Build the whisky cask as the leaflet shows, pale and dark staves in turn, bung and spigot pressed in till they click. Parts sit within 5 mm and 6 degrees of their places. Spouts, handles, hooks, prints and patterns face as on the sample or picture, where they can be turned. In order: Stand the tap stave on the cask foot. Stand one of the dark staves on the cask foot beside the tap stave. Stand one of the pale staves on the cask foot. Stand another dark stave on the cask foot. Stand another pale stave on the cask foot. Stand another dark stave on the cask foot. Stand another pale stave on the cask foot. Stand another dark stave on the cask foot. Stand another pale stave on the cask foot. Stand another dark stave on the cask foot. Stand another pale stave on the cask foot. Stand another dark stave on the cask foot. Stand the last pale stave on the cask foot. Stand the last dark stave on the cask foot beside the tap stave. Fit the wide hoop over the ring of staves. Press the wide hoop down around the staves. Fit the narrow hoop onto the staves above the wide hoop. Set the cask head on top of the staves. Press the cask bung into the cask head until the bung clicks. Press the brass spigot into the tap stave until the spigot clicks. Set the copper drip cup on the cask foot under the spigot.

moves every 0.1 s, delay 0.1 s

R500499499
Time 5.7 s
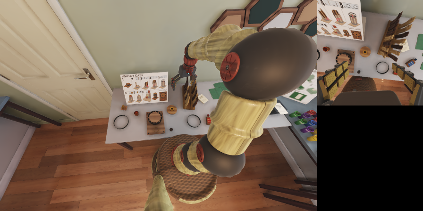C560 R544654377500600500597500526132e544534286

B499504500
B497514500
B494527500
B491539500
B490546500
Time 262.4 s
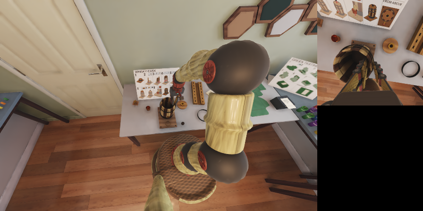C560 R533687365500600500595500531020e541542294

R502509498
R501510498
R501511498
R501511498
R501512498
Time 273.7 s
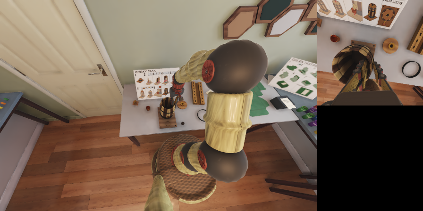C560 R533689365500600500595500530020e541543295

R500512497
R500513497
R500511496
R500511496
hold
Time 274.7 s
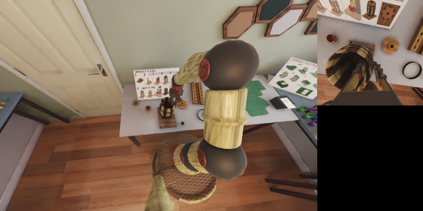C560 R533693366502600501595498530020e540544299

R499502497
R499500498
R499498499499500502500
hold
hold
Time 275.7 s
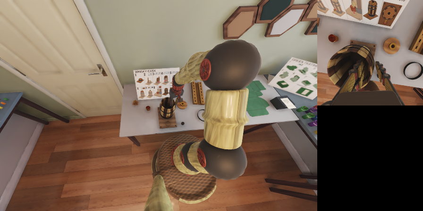C560 R533693365500600500595500531035e540544297

R500479499500500500540
R501467499500500500540
R502462498500500500540
R505465499500500500540
R509475499499499500540
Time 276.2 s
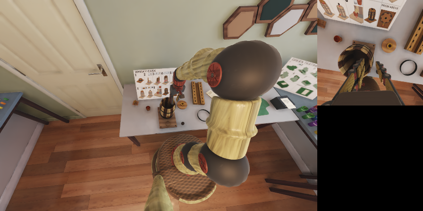C560 R533679365500600501595500531041e541540289

R519489498499499500540
R530500497500498500540
R542508495500497500540
R551511493500497500540
R556515492500497500540
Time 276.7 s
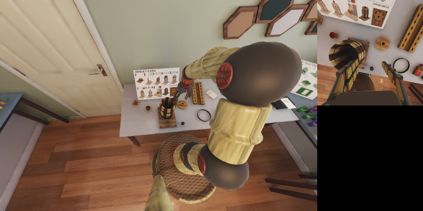C560 R547677364499600500594501534083e545538285

R556519493500497499540
R553526493500497499535
R550532494500497499500
R547536494500497499500
R546538494500497498500
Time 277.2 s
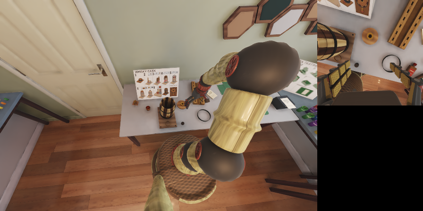C560 R574691361498600500592502539127e554543294

R545539493500497498500
R544538494501497498500
R544538494501497499500
R543538494501497499500
R539538494500497498500
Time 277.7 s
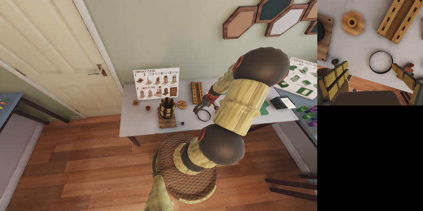C560 R597711358498600500590502544132e569553307

R533536495500498498500
R522532496
R511526498
R503517499
R500508499
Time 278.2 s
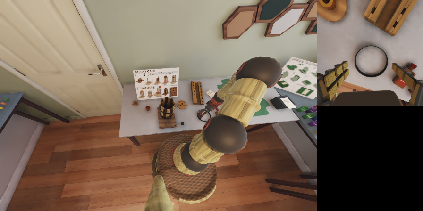C560 R609728357499600499589501546132e582566315

hold
R500500499
hold
R499499499
hold
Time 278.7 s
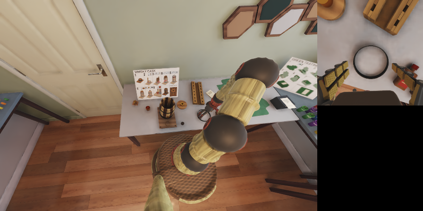C560 R610730357500600500589501546132e583568317

hold
R498498499
R497498498
hold
hold
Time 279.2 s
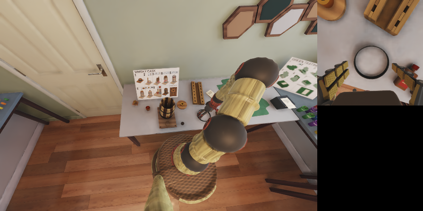C560 R609730357500600500589500546132e582568317

hold
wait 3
R501504500501499500500
R503510501
R503515500
R502514501
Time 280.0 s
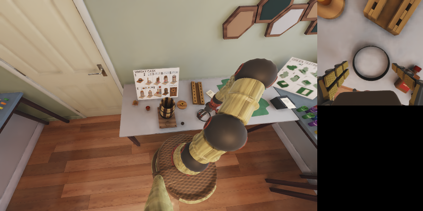C560 R610733357499600500588500547132e584570318

R500510499
R500504499
R499501499
hold
hold
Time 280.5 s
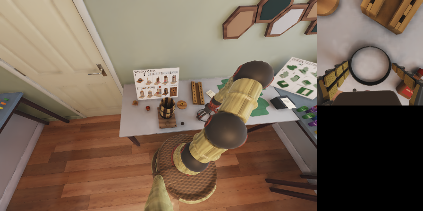C560 R610737357500600500588500547132e585573320

hold
hold
R500498499500499500485
hold
hold
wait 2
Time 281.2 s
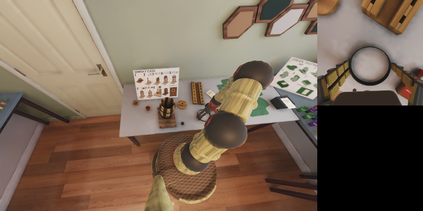C560 R610737357500600500588500548124e585574320

hold
hold
hold
R499499499500500500490
hold
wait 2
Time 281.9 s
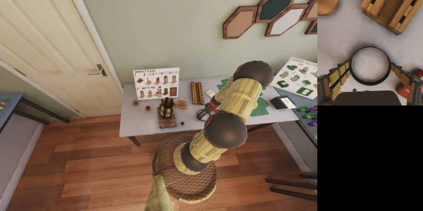C560 R610737358500600500588500548123e585574320

hold
hold
hold
hold
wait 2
R499490499
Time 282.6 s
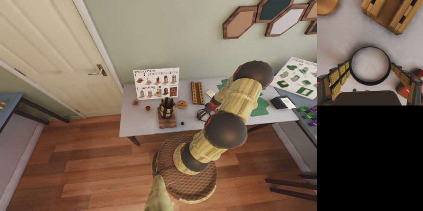C560 R610737358500600500588500548122e585573320

R498479499
R491467499
R480460499
R468458500
R460458501
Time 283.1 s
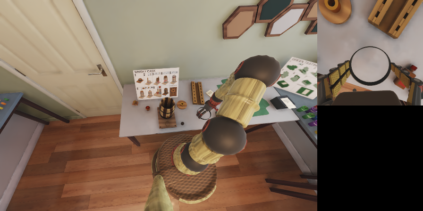C560 R605724357500600501588500548122e579565315

R456459501
R455458502
R454458501
R454457501
R454457501500500501500
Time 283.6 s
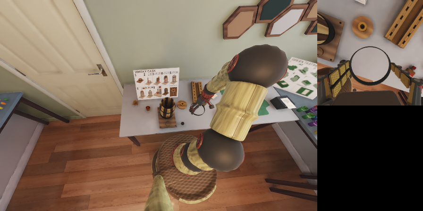C560 R582703358501600501588499548122e562550303

R454458501
R453459501
R452462501
R448469502
R444477502
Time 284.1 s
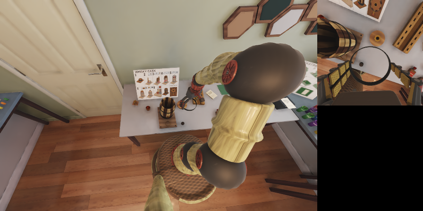C560 R559683359501600501588499548122e549540287

R440486502500500501500
R440492502
R445495502
R453497501
R464502500
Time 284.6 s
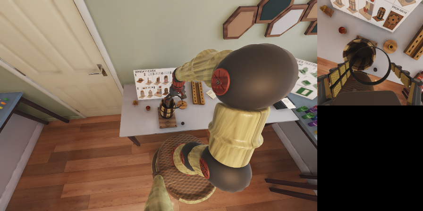C560 R532678360502600501588498548122e541538283

R475507500
R487508500
R496506500
R500502500
hold
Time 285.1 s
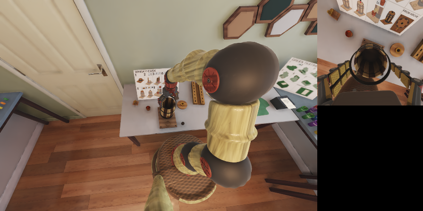C560 R520681360500600500588500548122e538539287

hold
hold
R501499499
R502499500
R503499500
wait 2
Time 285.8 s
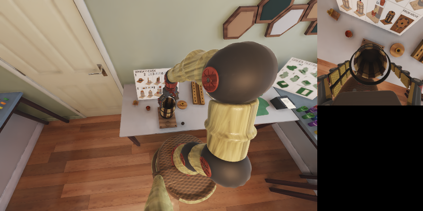C560 R520681361500600500588500548122e538539287

hold
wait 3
R501505500
R501511500499501500500
R501514499
R501511499
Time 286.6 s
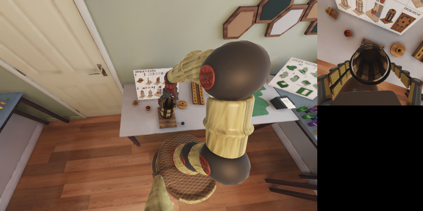C560 R520685361500600499588500547122e538540290

R501509498
R502511497
R501513497
R501513497500500500500
R502510497
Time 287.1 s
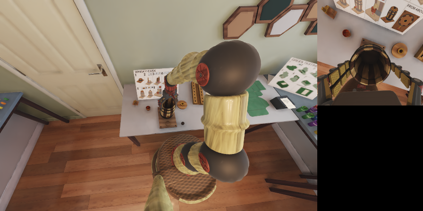C560 R520689361500600500588500547123e537542293

R502509496
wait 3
R501506497499500500510
R501503498
R501501498
R501499499
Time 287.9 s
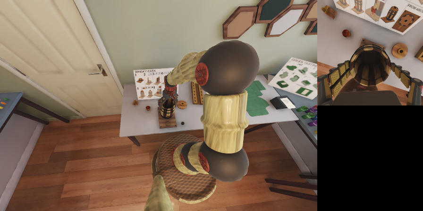C560 R520690362500600500588500547122e537542294

hold
hold
hold
hold
hold
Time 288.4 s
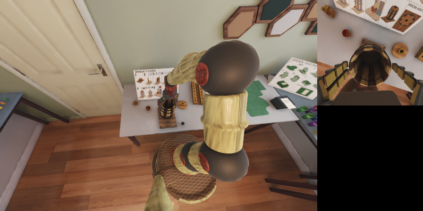C560 R520690361500600500588501547132e537542293

hold
R501489499500500500460
R501478499500500500460
R503468501501500500460
R507467502500500500500
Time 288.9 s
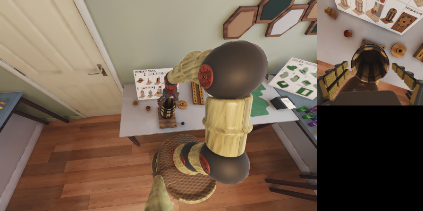C560 R520684361500600500588500547130e538541290

R517475509500500500460
R528487517499500500460
R540497524499500500460
R548500529500500499460
R551506530500500499468
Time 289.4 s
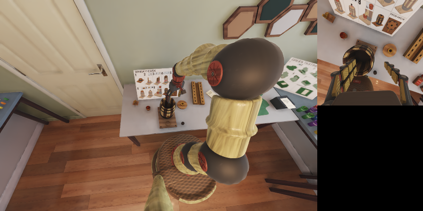C560 R533676369499600499588501547088e541539289

R549515528
R541531522
R531544517
R523554512
R519557510
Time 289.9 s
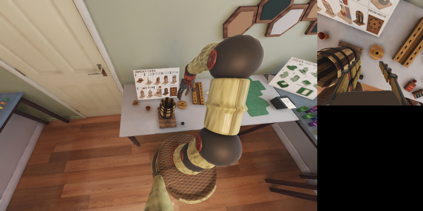C560 R554690382499600499588502547061e548546306

R516558508
R514556507
R510547505
R505536502
R501522499
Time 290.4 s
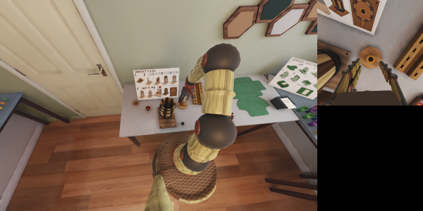C560 R561718386500600498588501547061e553562325

R499511498
hold
R499500499
R499499499
hold
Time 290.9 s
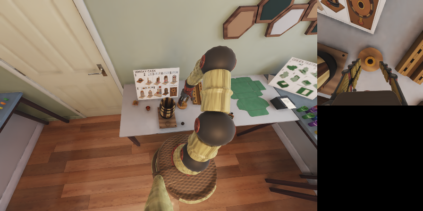C560 R561723386500600499588500547061e554566329

hold
hold
hold
R499498498
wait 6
R500504500501500500464
R500510500
R500514500
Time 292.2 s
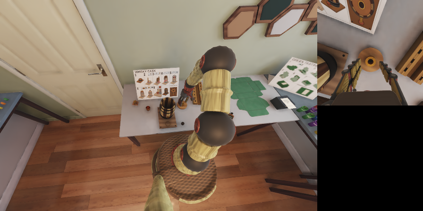C560 R561724386500600500588500547061e554567330

R500513501
R500510500
R500505500
hold
hold
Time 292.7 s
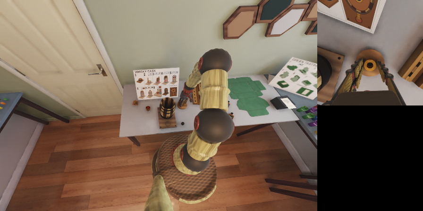C560 R561730386500600500588500547042e554571333

hold
hold
R499498499
hold
hold
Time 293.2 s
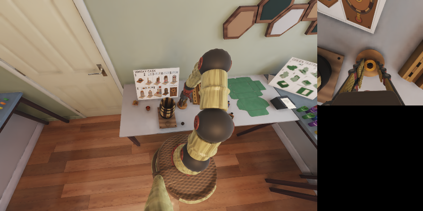C560 R561730386500600500588500547037e554571333

hold
R500489499
R499478498
R497462497
R493452494
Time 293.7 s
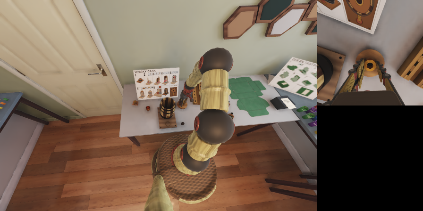C560 R561727386500600500588500547037e554568330

R489444493
R486441491
R485440491
R485440491
R485442490
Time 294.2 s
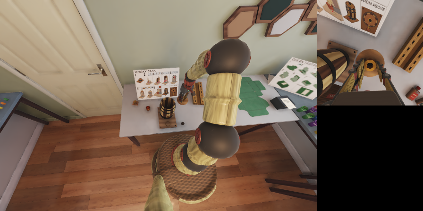C560 R556699383500600501588499547037e549552313

R483444488
R475452483
R466462478
R457477473
R452488470
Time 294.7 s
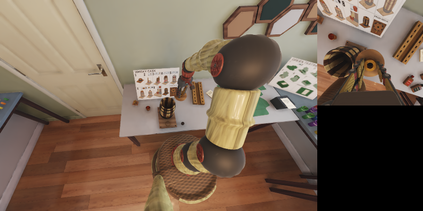C560 R544674376500600501588499547037e544540293

R455494472
R461497476
R471502481
R479507486
R489508492
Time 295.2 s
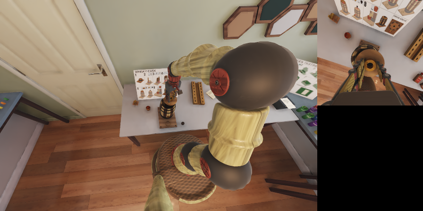C560 R524671363501600501588499547037e540537283

R497506496
R500503499
hold
R501498499
hold
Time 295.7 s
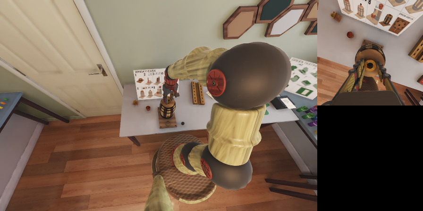C560 R520675361500600500588500547037e539538284

hold
hold
R502499500
hold
hold
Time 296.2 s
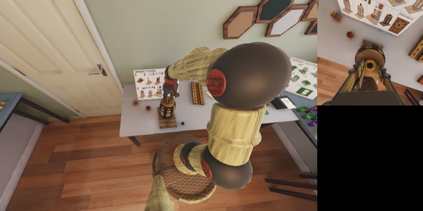C560 R520675361500600500588500547037e539538284

hold
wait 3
R502504499
R502509499500501500500
R502511498
R501510498
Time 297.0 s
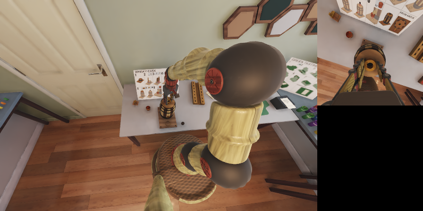C560 R521677361500600500588500547037e539538285

R501509498
R501511498
R502512498
R502511498
hold
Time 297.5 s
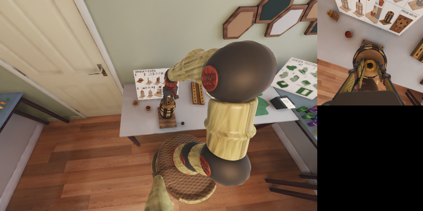C560 R520681362500600500589500546037e538539288

R502505498
hold
hold
R502501498500500500514
R502499499
hold
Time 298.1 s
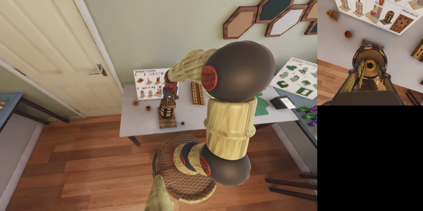C560 R521682361500600500589500546037e538540289

R502498499
hold
hold
hold
hold
R501492499
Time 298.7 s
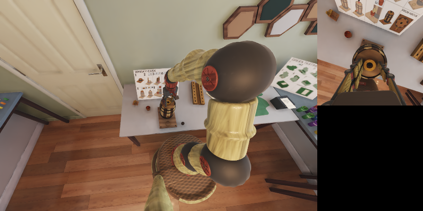C560 R521681361500600500589500546051e538539288

R501485499
R502480499
R502481499
R502486500
R501491500
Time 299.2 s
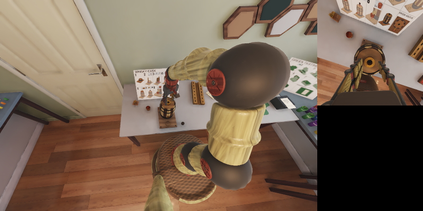C560 R521675361500600500589500547051e539538284

hold
hold
hold
B496501500
B484502500
